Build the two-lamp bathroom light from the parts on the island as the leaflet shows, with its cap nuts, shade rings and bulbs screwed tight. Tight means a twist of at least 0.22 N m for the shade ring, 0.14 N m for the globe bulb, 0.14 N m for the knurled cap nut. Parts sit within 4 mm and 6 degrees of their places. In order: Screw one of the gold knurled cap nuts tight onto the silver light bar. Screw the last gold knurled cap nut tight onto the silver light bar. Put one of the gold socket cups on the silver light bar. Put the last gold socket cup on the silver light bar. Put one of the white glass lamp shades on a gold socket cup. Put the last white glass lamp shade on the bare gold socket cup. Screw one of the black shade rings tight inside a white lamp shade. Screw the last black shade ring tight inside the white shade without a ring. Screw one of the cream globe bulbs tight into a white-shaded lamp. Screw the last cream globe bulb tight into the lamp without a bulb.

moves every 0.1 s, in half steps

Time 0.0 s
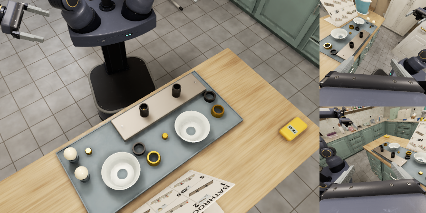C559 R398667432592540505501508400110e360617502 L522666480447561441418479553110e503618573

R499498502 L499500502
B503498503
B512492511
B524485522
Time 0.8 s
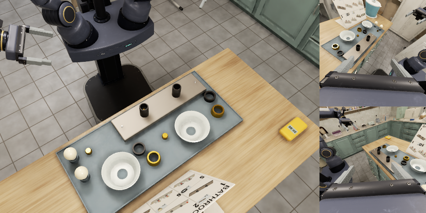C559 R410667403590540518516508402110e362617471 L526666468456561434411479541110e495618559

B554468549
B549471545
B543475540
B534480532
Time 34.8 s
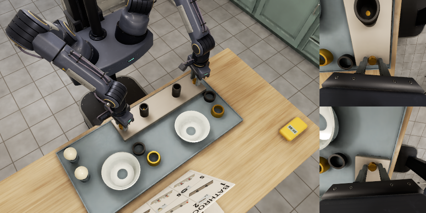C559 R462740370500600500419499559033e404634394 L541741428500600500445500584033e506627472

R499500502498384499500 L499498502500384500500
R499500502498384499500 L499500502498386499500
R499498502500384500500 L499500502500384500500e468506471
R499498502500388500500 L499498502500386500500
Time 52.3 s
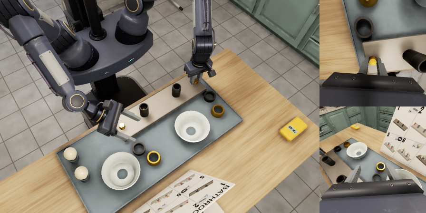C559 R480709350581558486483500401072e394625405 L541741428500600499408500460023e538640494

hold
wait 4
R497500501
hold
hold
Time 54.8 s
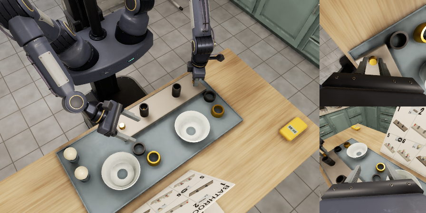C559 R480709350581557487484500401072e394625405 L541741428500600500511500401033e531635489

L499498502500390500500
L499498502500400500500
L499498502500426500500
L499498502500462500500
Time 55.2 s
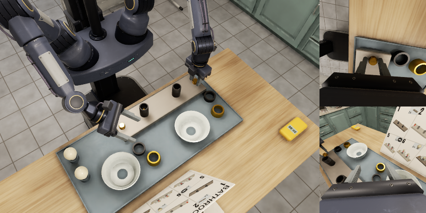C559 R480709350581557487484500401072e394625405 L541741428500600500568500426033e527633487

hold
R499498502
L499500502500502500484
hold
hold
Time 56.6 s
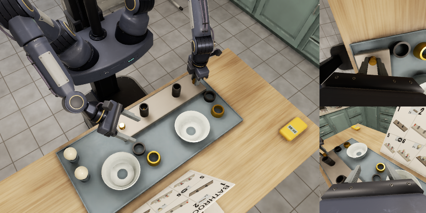C559 R480709350581557487484500401072e394625405 L541741427500600500525500403025e530634488

L498500503500594500500
L499500502500574500500
L499500502500562500500
L499500502500558500500
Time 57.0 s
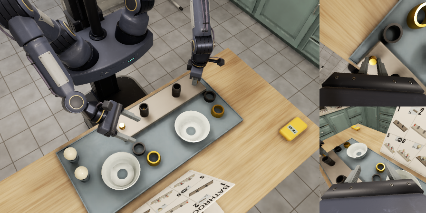C559 R480709350581557487484500401072e394625405 L540741427500600500473500404024e533636491

L499500502500560500500
L499500502500560500500
L499498502500560500500
L499498502500556500500
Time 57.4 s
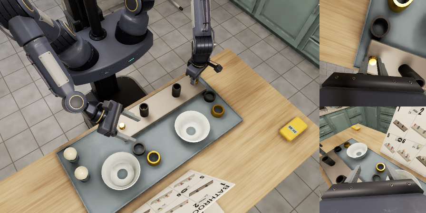C559 R480709350581557487484500401072e394625405 L540741428500600500432500427025e535638492

L500498500498534499500
hold
L499498502500502500500
hold
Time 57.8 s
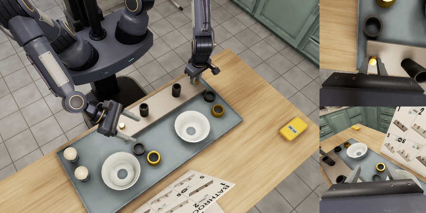C559 R480709350581557487484500401072e394625405 L541741428500600500422500438024e536639493

hold
L499498502500520500500
L499498502500542500500
L500500500500550500500
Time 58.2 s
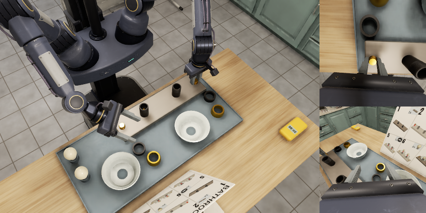C559 R480709350581557487484500401072e394625405 L541741428500600500414500449024e537640493

L500500500498548499500
L497500501498532499500
L498500503500514500500
hold
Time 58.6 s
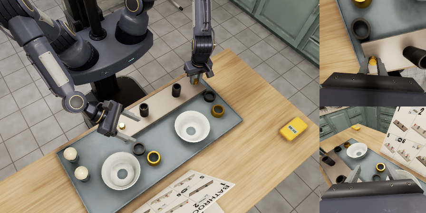C559 R480709350581557487484500401072e394625405 L541741427500600500405500469024e538641494

hold
L499500502500502500515
L499500502500502500509
hold
hold
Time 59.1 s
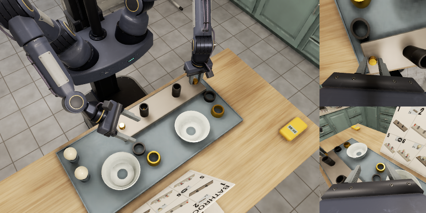C559 R480709350581557487484500401072e394625405 L541741428500600500405500470039e538641494

L499496502500500500500
L499484502
L500470500498498499540
L507466485494492491500
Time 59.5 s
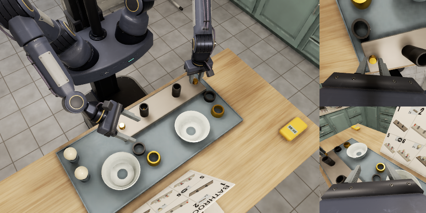C559 R480709350581557487484500401072e394625405 L541739428500600500405500470033e537639495

L517470468485484482500
L533474443472470469500e481484486
L547478426463458461500
L549480420456458461500
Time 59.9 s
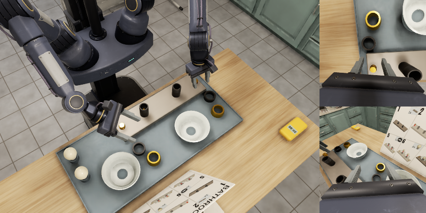C559 R480709350581557486484500401072e394625405 L547733417522596485414512450060e533636492

L543484425455464466500
L539488435458468470500
L535492442462472474500
L532494447462476477500
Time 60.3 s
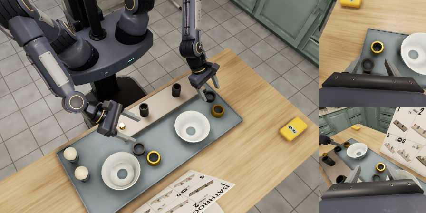C559 R480709350581557487484500401072e394625405 L556731403547582467431511428073e527634483

L527496451465480481500
L520502463472486485500
L514506473477488488500
L508506486485492493500
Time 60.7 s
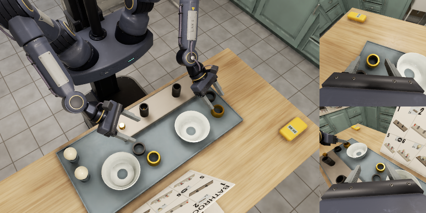C559 R480709350581557487484500401072e394625405 L561732394560568458441502419073e527637476

L503502495
L502500501498500499500
L501500503498500499500
L499500502
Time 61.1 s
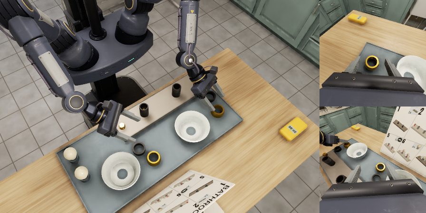C559 R480709350581557487484500401072e394625405 L562732393561566456442500419073e527638475

hold
hold
hold
L504516500
L508532498
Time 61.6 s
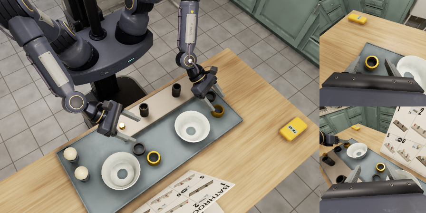C559 R480709350581557487484500401072e394625405 L562733393562565456442500419073e527639474

L510546495
L510546495
L508542495e519536481
L507532497
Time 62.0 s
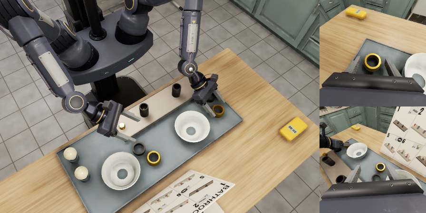C559 R480709350581557487484500401072e394625405 L564743392562566456442500419073e531646470

L504518498
L502504501
L499500502
L499498502500500500479
hold
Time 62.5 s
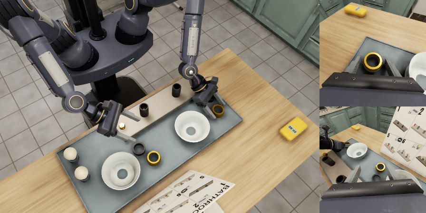C559 R480709350581557487484500401072e394625405 L565746391562566456442500418073e532648469

L499498502
hold
hold
hold
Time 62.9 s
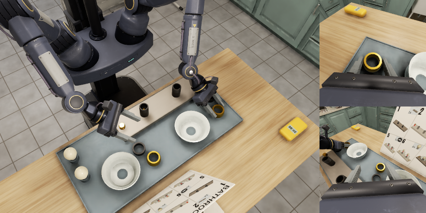C559 R480709350581557487484500401072e394625405 L565745391562566456442500418056e532648469

hold
L499498502500500500494
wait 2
R510514492501498510500 L495484504
R523532481501494522500 L490468505500502500500
R538556472502488536500 L471452513500506500500
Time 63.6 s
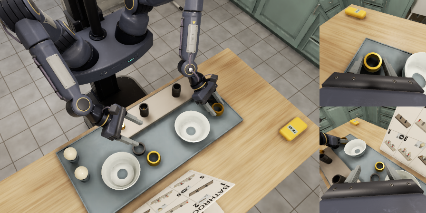C559 R483713347575565489487499401072e398626403 L563741392561566456441500419056e531646470

R543570463502486546500 L449444523500508500500
R544576461502482550500 L429440532500510500500
R540570466503482549500 L420442536500512500500
R525554478503488537500 L413446539502512501500
